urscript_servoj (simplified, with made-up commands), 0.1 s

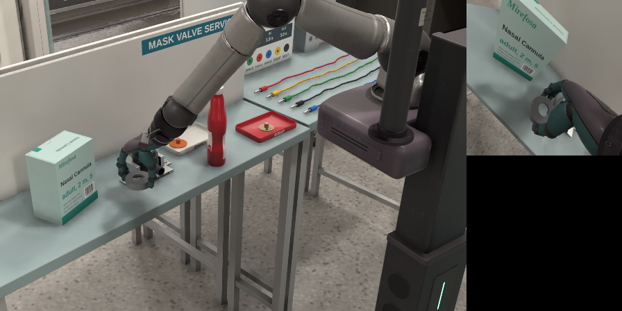R joints -76 67 -27 87 -64 1 110, 419 476 953, 0 0 -100, 90 44 0, 57, tips 15 11 125, 24 82 126, 6 83 125, -10 42 56, -22 42 51. Torso joints 889. Base. Camera -786 1077 1784, 70 -51 -50, -58 -81 3
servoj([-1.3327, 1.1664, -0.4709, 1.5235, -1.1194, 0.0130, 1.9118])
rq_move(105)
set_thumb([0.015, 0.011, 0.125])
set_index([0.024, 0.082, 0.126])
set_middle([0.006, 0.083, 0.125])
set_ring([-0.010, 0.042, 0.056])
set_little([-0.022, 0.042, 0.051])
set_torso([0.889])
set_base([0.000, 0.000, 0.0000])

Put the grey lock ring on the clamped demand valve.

servoj([-1.3281, 1.0980, -0.5738, 1.5851, -1.2197, -0.1970, 1.8230])
rq_move(143)
set_thumb([0.016, 0.033, 0.121])
set_index([0.023, 0.071, 0.125])
set_middle([0.006, 0.071, 0.123])
set_little([-0.021, 0.041, 0.052])
